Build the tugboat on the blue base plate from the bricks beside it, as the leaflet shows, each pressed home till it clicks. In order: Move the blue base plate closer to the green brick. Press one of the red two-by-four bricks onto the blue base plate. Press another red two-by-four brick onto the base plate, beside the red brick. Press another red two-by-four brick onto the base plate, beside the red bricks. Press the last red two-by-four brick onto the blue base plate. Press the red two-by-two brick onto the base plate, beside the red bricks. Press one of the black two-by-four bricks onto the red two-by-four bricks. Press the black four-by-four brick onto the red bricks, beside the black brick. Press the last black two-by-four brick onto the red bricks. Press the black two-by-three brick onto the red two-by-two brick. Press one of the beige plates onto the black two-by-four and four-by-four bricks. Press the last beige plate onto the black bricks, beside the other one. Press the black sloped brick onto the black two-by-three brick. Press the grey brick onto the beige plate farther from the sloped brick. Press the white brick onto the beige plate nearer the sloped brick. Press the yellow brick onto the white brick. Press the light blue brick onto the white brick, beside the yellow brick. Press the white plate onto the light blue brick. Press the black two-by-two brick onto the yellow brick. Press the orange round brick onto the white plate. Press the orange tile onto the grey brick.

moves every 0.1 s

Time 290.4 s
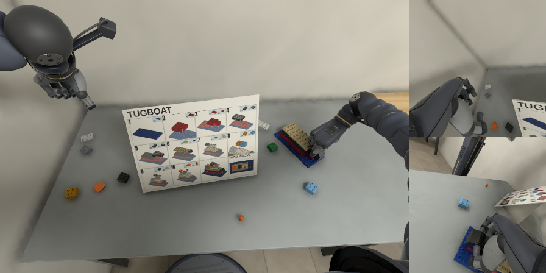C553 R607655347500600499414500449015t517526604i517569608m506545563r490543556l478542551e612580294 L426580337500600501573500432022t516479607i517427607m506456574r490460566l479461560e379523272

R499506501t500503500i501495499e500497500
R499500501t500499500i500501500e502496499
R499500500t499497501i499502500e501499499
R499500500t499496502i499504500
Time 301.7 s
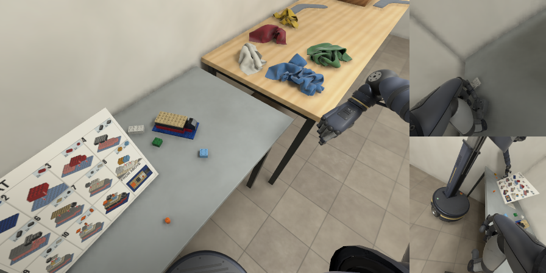C553 R606635347500600500414500449025t516519606i516575608m506544574r490540566l478539559e619570287 L316662229500600500589500455016t517475607i517433608m506456567r490458559l478459554e388575169

hold
Lt501491497i502510496m500499498r499499498
hold
Lt501490496i502511495m500499498r500499498l500500499
hold
Lt501489496i502512495m500500498l500499498
L500500500
L500493500
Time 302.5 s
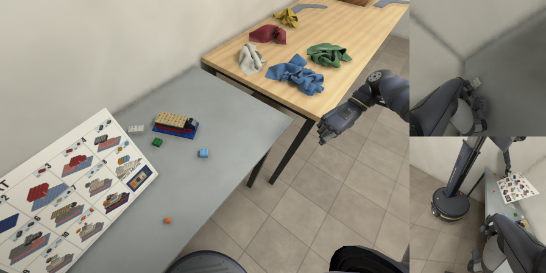C553 R606635347500600500414500449025t516519606i516575608m506544574r490540566l478539559e619570287 L316662229501600500589499455016t517475607i518433608m506455563r490457557l478458551e388575169

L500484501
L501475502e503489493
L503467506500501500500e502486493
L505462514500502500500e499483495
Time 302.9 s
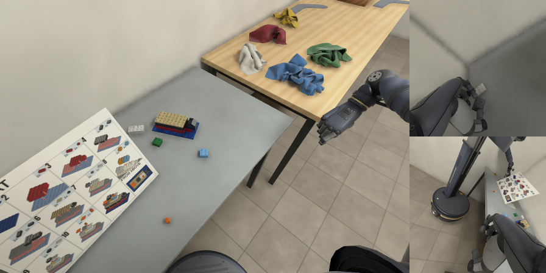C553 R606635347500600500414500449025t516519606i516575608m506544574r490540566l478539559e619570288 L317649231500600500589500454016t517475607i518433608m506455563r490457557l478458551e389570167

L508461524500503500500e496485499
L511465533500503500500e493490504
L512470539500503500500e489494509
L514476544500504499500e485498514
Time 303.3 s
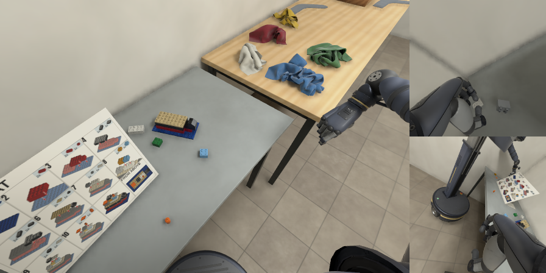C553 R606635347500600500414500449025t516519606i516575608m506544574r490540566l478539559e619570287 L322634246500600500587500450002t518466604i519443603m506455563r490457557l478458551e386565168

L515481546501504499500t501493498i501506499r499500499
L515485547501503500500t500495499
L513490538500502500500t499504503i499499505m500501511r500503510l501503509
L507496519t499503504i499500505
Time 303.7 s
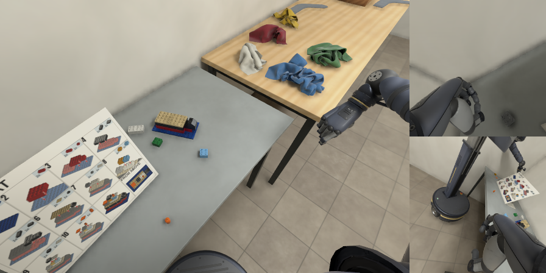C553 R606635347500600500414500449025t516519606i516575608m506544574r490540566l478539559e620570287 L328629264500600500584500446000t518464604i519446606m506457568r490459561l479460555e378564176

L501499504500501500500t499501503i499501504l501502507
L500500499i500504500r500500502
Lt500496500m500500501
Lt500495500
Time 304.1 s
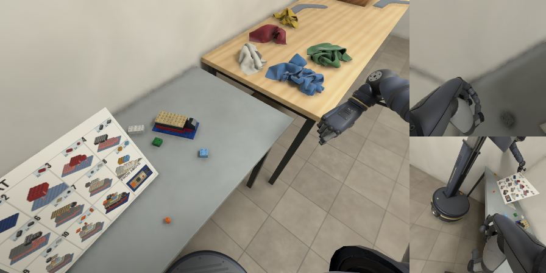C553 R606635347500600500414500449025t516519606i516575608m506544574r490540566l478539559e620570288 L328629264500600500584500446000t517462606i519448608m506457574r490460566l479461559e378564177

Li500501500
Lt500499501i500499502m500500502
Lt501507510i497485514m499498515
Lt497529518i500465519m498482538
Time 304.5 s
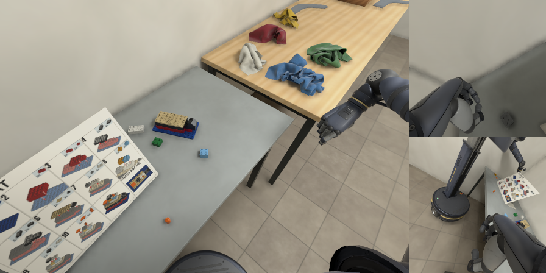C553 R606635347500600500414500449025t516519606i516575608m506544574r490540566l478539559e620570287 L328629264500600500584500446001t518464613i517440617m506457583r490460566l479461559e378564177

Lt496543515i501455513m497453547
Lt497539507i504466503m499447534
Lt501525500i506480498m502458514
Lt501512499i505491498m503477502
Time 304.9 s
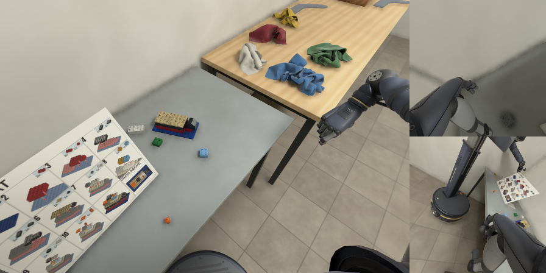C553 R606635347500600500414500449025t516519606i516575608m506544574r490540566l478539559e620570287 L328629264500600500584500446093t515508624i522397625m505402626r490460566l479461559e378564177

Lt500506499i503495499m502488500
hold
hold
L503498500500507500500t500493501i500504501m500504500
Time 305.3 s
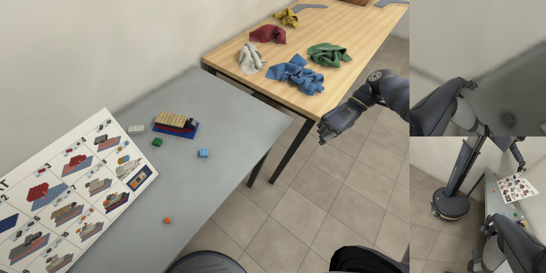C553 R606635347500600500414500449025t516519606i516575608m506544574r490540566l478539559e620570287 L328629264500600500583500445096t515511623i524395625m506394625r490460566l479461559e378564177

L507496500500515500500t500488501i500512501m500512500
L509497499500518500500t500485501i500512501m500512500
L508499499500518501500t500488500i500508499m500512500
L506502499501517500500t500489500i500508499m500512500e503494495
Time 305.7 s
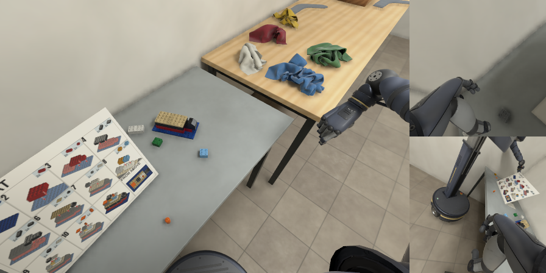C553 R606635347500600500414500449025t516519606i516575608m506544574r490540566l478539559e619570287 L332628264500600500565500424072t515495624i524408626m506408625r490460566l479461559e379560174

L505503500501517500500t500489500i500510500m500512500e501495498
L505504500500518500500t500493500i500512500m500511500e499494500
L504505499500518500500t500495500i500505500m500505500e498496502
L503506500501517500500i500504500m500504500e499499501
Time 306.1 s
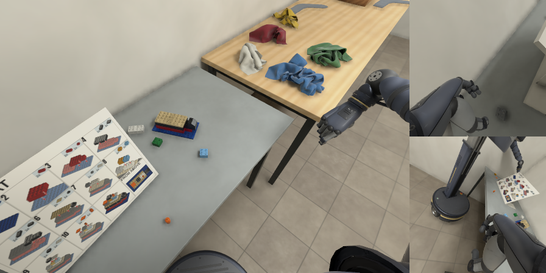C553 R606635347500600500414500449025t516519606i516575608m506544574r490540566l478539559e620570287 L334630264500600501543501410052t515486624i524419626m506420625r490460566l479461559e379558174

L502506500501517500500t500496500e499505502
L502506499500518500500t500499500
L502506500500518500500t500495499i500503499m500503499
L502506500500518500500t500501500i500501500m500500499
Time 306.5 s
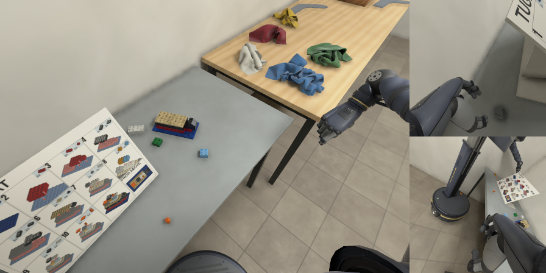C553 R606635347500600500414500449025t516519606i516575608m506544574r490540566l478539559e620570287 L335633264500600501517501402045t515483624i524422625m506422625r490460566l479461559e378561176

L502506500501518501500m500499500
L501506500501517501500i500499500
L501507499500517500500i500499500
L501507499500518500500
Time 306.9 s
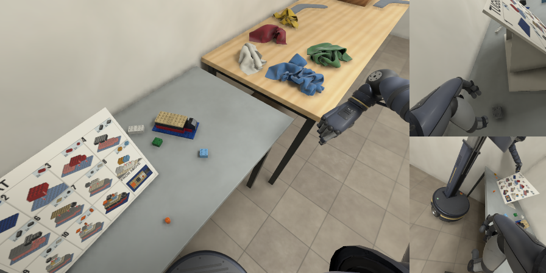C553 R606635347500600500414500449025t516519606i516575608m506544574r490540566l478539559e620570287 L335635264500600502491502400048t515485624i524422625m506421625r490460566l479461559e377566179

L501507500500518500500
L501508500500517500500
L500510500501516500500
L501517500501513500500
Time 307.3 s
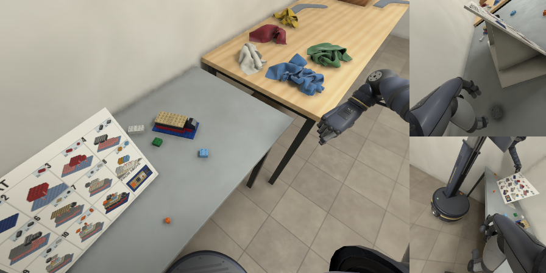C553 R606635347500600500414500449025t516519606i516575608m506544574r490540566l478539559e620570287 L336640264501600503466503406049t515485624i524421625m506421625r490460566l479461559e374569184

L501526500500509500500
L501531500
L500531500500501500500
L500527499e501516508
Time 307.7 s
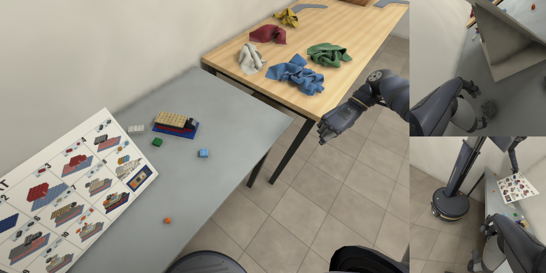C553 R606635347500600500414500449025t516519606i516575608m506544574r490540566l478539559e620570287 L336653264501600503460503408049t515485624i524421625m506421625r490460566l479461559e372573190

L500522499e505524506
L500517499e510528503
L500512500e511527503
L500506500e507516502
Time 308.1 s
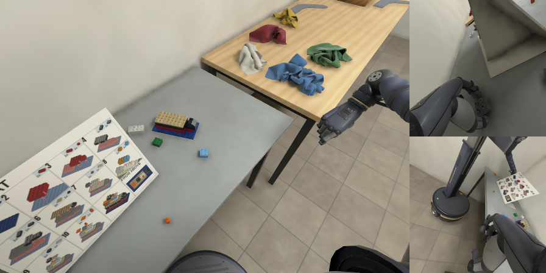C553 R606635347500600500414500449025t516519606i516575608m506544574r490540566l478539559e620570287 L336660264501600503460503408049t515485624i524421625m506421625r490460566l479461559e376584192

Le501505501
L500500500
hold
Lt500495500i500504500m500504500
L501500499i500505500m500505500
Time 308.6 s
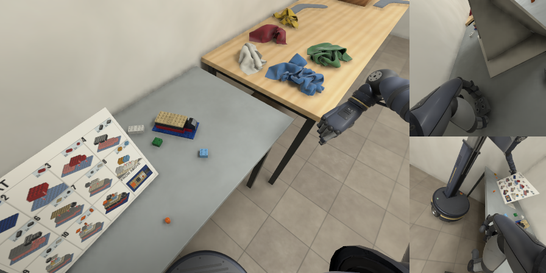C553 R606635347500600500414500449025t516519606i516575608m506544574r490540566l478539559e620570287 L336660264501600503460503408048t515484625i524422625m506422625r490460566l479461559e376585192

L502500499499501500500t500495500i500505500m500505500
L501500499t500495500i500505500m500505500
Lt500496500i500505500m500505500
Lt500496500i500505500m500505500
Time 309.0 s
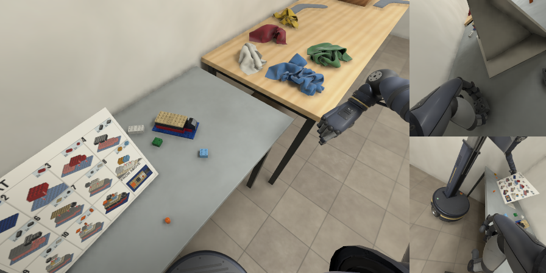C553 R606635347500600500414500449025t516519606i516575608m506544574r490540566l478539559e620570287 L336660263501600502459502409034t515478625i524429626m506428625r490460566l479461559e376585192

Lt500496500i500505500m500505500
Lt500495500i500505500m500505500
Lt500500499i500503500m500505500
Lt501489497i499505498m500504498r500500499l500500499
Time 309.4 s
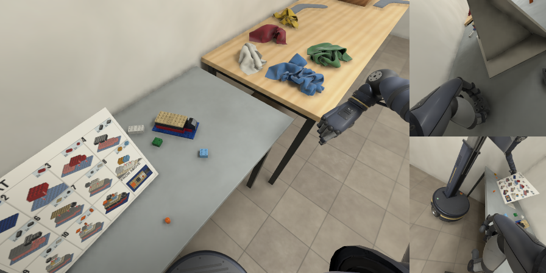C553 R606635347500600500414500449025t516519606i516575608m506544574r490540566l478539559e620570287 L336660263501600502459502409029t515477625i524433626m506433626r490460566l479461559e376585192

Lt502477493i499510497m499508496r500500497l500500498
Lt503468489i498513495m499512494l501500497
Lt503470490i498514496r500500497
Lm500513495r500500497l501499497
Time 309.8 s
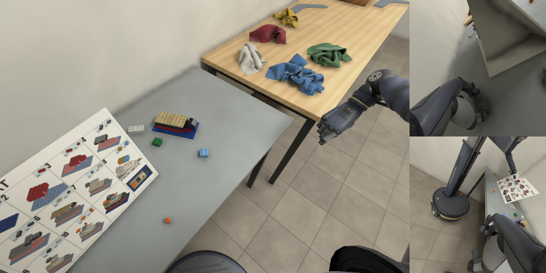C553 R606635347500600500414500449025t516519606i516575608m506544574r490540566l478539559e620570287 L336660263501600502459502409026t515474624i523433625m506433625r490460563l479461557e376585192

Li499515496r500500497
Lr500500497l500500498
R500499500 L500499500r500500497l500500498
R500492500 L500492500
